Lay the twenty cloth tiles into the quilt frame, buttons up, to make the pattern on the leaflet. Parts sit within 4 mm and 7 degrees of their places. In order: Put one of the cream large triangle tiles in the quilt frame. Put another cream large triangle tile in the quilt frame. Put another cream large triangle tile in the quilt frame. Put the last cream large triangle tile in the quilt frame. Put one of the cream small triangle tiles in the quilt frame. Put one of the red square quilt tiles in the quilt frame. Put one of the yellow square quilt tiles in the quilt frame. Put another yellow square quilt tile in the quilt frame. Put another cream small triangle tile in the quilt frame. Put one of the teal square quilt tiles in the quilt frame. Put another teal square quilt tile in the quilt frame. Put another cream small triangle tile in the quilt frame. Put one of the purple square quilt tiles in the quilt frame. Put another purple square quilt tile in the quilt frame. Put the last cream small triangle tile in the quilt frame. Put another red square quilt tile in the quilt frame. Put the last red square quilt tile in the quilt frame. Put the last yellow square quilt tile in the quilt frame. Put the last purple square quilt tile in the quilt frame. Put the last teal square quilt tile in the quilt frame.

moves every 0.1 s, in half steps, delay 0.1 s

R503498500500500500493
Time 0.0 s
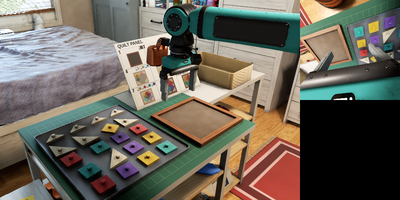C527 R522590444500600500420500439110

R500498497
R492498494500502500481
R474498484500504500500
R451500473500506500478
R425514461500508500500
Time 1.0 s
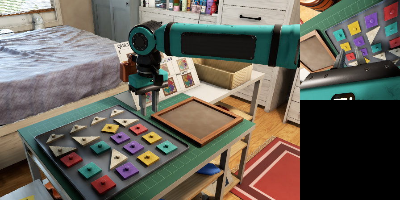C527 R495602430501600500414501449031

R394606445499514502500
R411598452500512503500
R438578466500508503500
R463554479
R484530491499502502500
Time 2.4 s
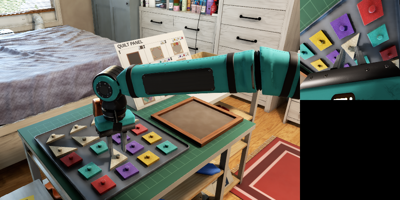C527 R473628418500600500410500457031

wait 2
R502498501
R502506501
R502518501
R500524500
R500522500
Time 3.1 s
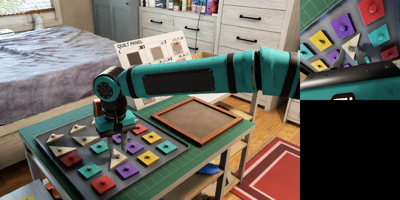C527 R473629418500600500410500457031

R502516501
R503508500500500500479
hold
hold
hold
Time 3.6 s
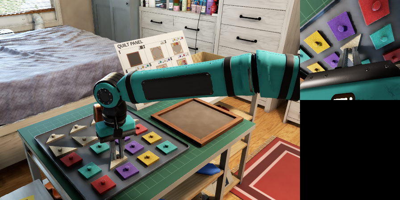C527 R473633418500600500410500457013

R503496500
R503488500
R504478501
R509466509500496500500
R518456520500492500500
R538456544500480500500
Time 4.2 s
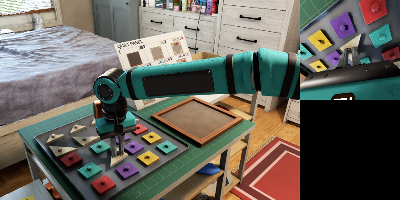C527 R473629419500600500410500456012

R559460569500470500500
R579474593502460501500
R590486605502454501500
R595494611500450500500
R596496614500448500500
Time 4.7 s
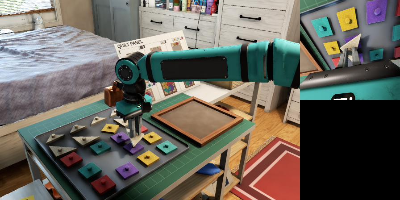C527 R488623438500600500426500432012

R597496615501448498500
R597498615501448498500
R597498615501448498500
R597498615502450501500
R597498615502450501500
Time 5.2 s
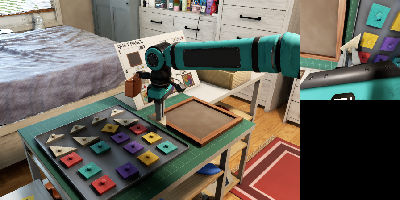C527 R510623465500600499461499408012

R596498614501448498500
R596498614501448498500
R596500614501448498500
R596502614503450500500
R593508610501450498500
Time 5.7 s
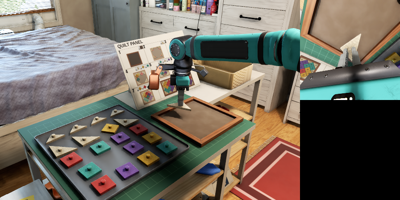C527 R532623492500600500501500400012

R583512598501456498500
R568516580501464498500
R543512553501476498500
R525508527
R507504510500496500500
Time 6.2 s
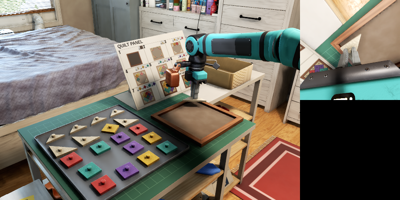C527 R548626511500600500530500405012

hold
hold
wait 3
R500498497
R498498496
hold
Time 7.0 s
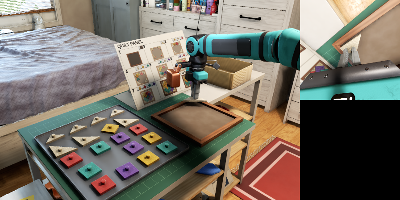C527 R548627512500600500531500405012

hold
hold
R501506498500498500500
R501514498
R501520498
R501520498
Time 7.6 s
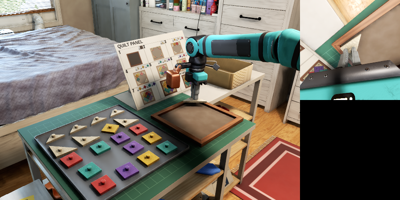C527 R548628512500600500532500405012

R501516498
R501510498
R500504503
R501500506
R501498508
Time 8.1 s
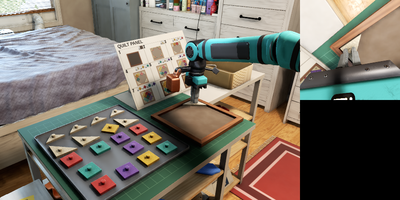C527 R548632512500600499532500405012

hold
hold
hold
R500498500502500501517
hold
hold
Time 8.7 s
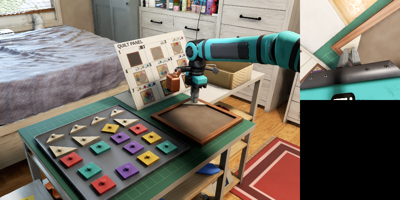C527 R548632513500600499532500405016

hold
R501492498
R501486498
R496476495
R490466490
R468460480
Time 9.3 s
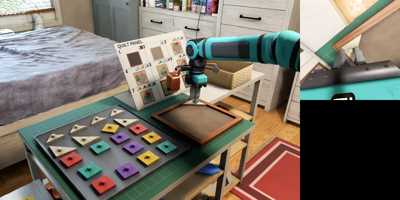C527 R548630513499600500532500405029

R443462467
R416472453
R397484442
R386492436
R381496433
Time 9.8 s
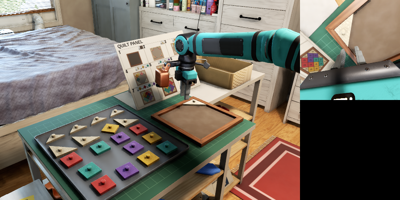C527 R534624505500600500532500405029

R381498433
R381498433
R381498433
R381498433
R383502434
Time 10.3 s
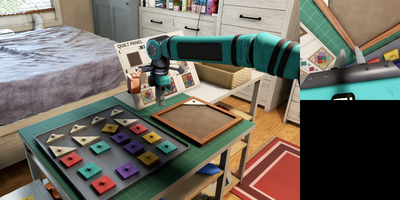C527 R506623490500600500532500405029

R383506434
R392510438
R407514449
R433514463
R460510477
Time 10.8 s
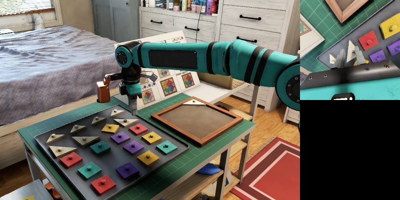C527 R480626476500600500532500405029

R484506488
hold
hold
hold
hold
hold
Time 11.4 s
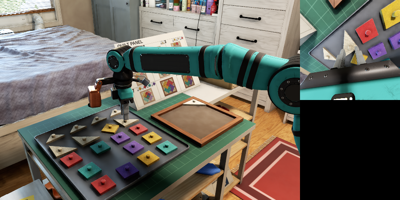C527 R474628472500600500532500405029

hold
R504496501
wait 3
R502508501
R502518501
R503526500
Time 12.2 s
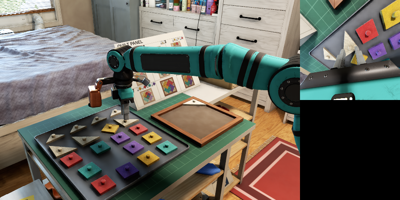C527 R474628473499600500532500405029

R503522500
R503514500
R503506500500500500480
R503502500
hold
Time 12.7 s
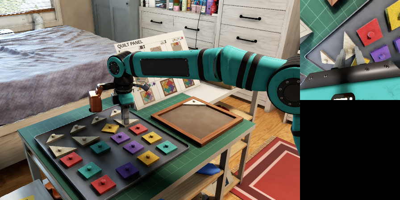C527 R474633473500600500532500405017

hold
R503496500
R503490500
R503480500
R508466499500506500500
R516454499500514500500
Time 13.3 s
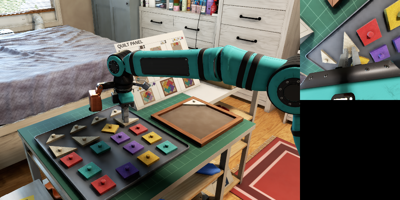C527 R474631473500600500532500405013

R533454499500532500500
R550460499500552500500
R568474501500570500500
R578484504500580500500
R582494509500586500500
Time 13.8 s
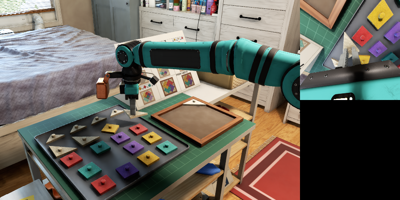C527 R484623473500600500495500400013

R582496512501588498500
R581498518501588498500
R580498522501588498500
R578502528500586500500
R574506530500584500500
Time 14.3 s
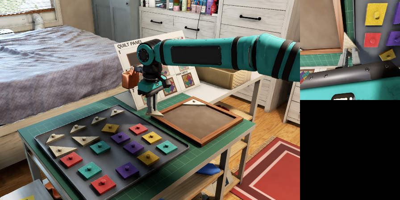C527 R503623477500600500431500428013

R564512531500576500500
R552514527501562498500
R533514519501540498500
R519510511501522498500
R509504504
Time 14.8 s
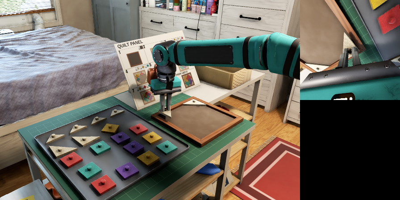C527 R514627483500600500404500470013

R504500501502504501500
hold
hold
R501496498
hold
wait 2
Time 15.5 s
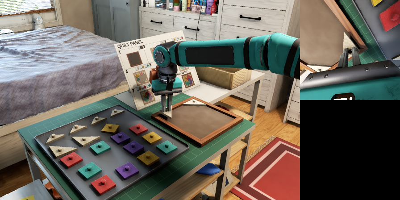C527 R515627483500600500404500473013

R500496497
hold
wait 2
R503506500
R504514498
R502522497
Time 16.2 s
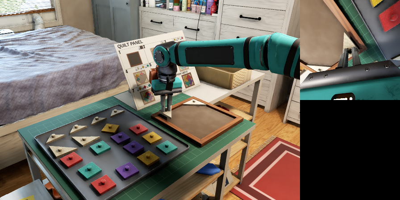C527 R515627483500600500404500473013

R501520498
R501516498
R500510500
R497504500
R493500500
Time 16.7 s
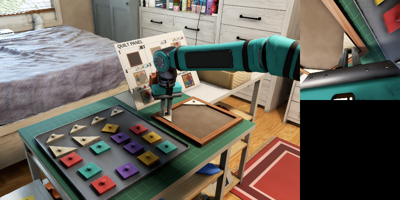C527 R515632483500600500404500473013

R493500500
hold
hold
R500498500500500500517
hold
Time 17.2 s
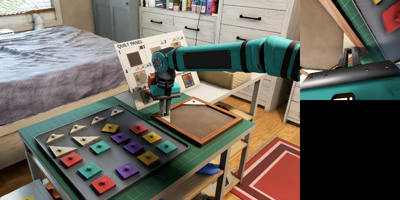C527 R514632483500600500404500473013

hold
hold
R502496497
R502490497
R501482498
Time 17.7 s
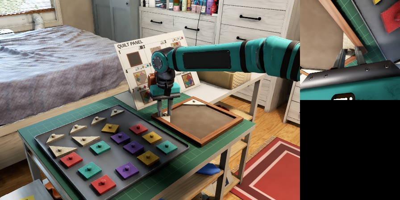C527 R513632483500600500404500473030

R495470494
R483462486
R462460468
R439464452
R413478436
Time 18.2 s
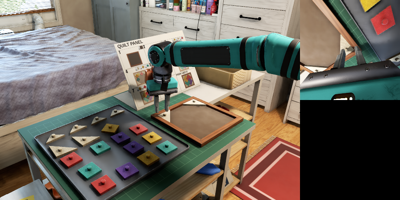C527 R509625479500600500404500473030

R399488428
R391496425
R388496426
R385498431
R384496432
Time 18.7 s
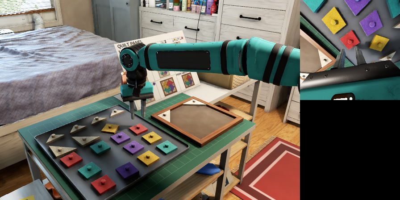C527 R484624463500600501404501473030

R382498438
R381498440
R380502444
R382508448
R395512458
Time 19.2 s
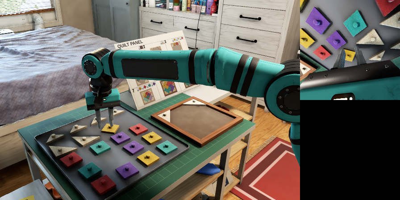C527 R456624449501600501404501473030

R414514466
R445512478
R471508489
R491502496
hold
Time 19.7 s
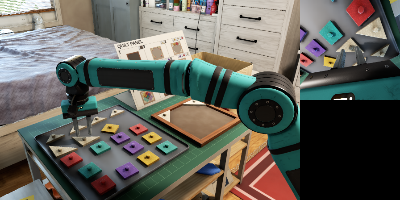C527 R441627443500600500404501473030

R501498498
hold
hold
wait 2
R504496501
hold
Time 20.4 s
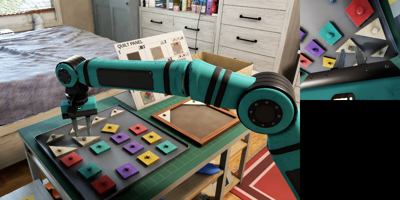C527 R440628443500600500404500473030

R504496501
hold
hold
R503506500
R503518500
R503524500
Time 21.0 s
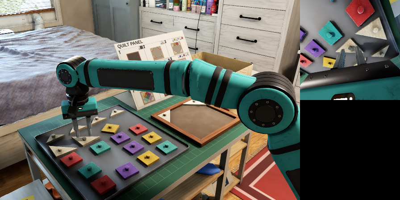C527 R441629443500600500404500473030

R503522500
R503514500
R503506500500500500480
R503500500
hold
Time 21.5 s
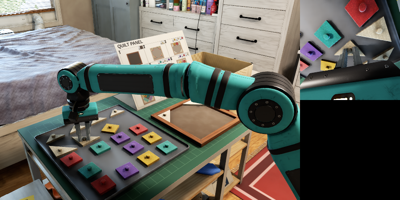C527 R441633443500600500404500473013

hold
R502496501
R502490501
R504480501
R513464502499498502500
R527454504499492502500
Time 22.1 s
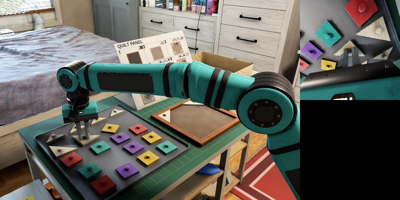C527 R441631443500600500404500473013

R555454512500484500500
R584460520500474500500
R612474528500466500500
R631484534500462500500
R638494534500458500500
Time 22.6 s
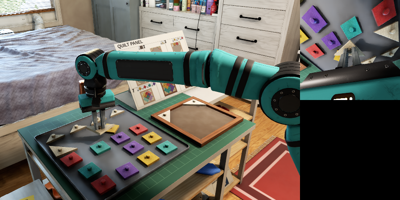C527 R457623448500600500410500456013

R639496535500458500500
R639496535501456498500
R641496533501458498500
R641496533501458498500
R639498535500458500500
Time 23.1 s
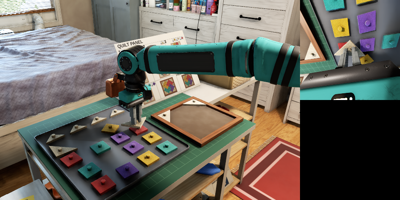C527 R489623456500600500431500428013

R639498535500456500500
R639498535500456500500
R639496535503458500500
R639496535501458498500
R639496535501458498500
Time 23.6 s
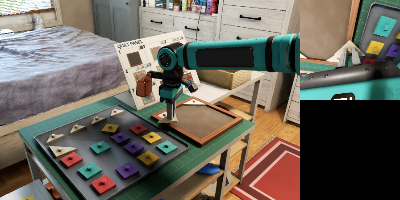C527 R521623464499600500460500408013

R639496535500458500500
R639496535500458500500
R639498535501458498500
R638504534501458498500
R633508533501458498500
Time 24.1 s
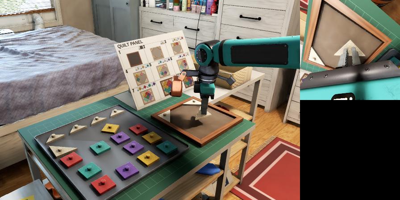C527 R553623473499600500493500400013

R618512530501464498500
R598514525501470498500
R564512516501480498500
R536508508
R513504502501496498500
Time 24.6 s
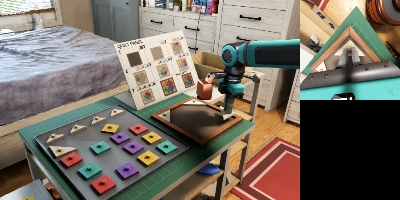C527 R576627478499600500518500402013

hold
hold
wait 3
R497498498
hold
hold
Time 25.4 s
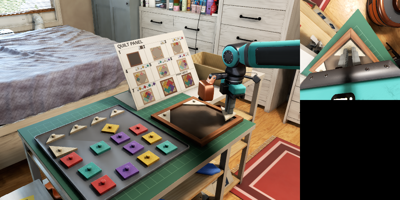C527 R577627479500600500519500402013

hold
R501506498
R501514498
R500520497
R500520497
R500516497
